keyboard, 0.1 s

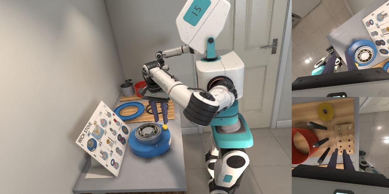R 36 711 1619, 0 100 -1, 94 0 -34, 20. L -20 522 757, 1 100 1, -85 0 53, 37. Base. Camera 829, -8 45 89, 98 18 0

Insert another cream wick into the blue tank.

R> d3 f5 w17
